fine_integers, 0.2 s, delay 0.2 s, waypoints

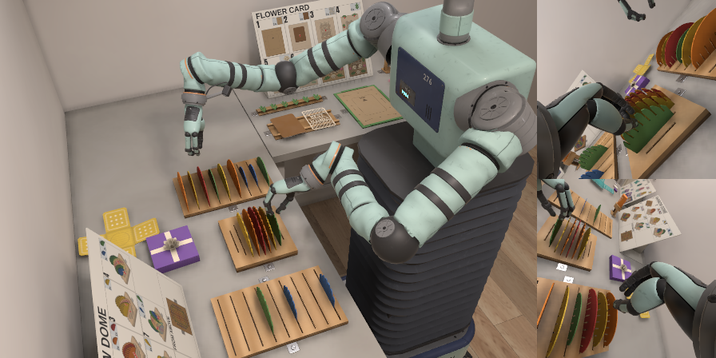R 584 -218 172, 0 -1 -100, 54 84 -1, 16, tips 12 25 105, 17 54 105, 4 54 105. L 445 -10 90, 35 1 -94, -93 11 -35, 7, tips 12 -30 104, 17 -50 105, 4 -49 105. Base. Camera 721 828 972, -22 -72 -66, -94 33 -4
58351,-21805,17240,-8793,-30158,139,1611,1245,2509,10481,1733,5395,10510,367,5365,10484,44525,-999,8975,-19007,21229,-3384,710,1217,-2969,10394,1722,-4999,10513,367,-4878,10533,0,0,0

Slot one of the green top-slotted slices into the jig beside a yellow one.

58326,-21838,17241,-8793,-30157,139,1656,1243,2480,10484,1735,5382,10506,371,5307,10482,44087,-935,9857,-20503,21079,-2466,1202,1224,-2773,10395,1720,-5166,10520,368,-5183,10540,90,-36,-3
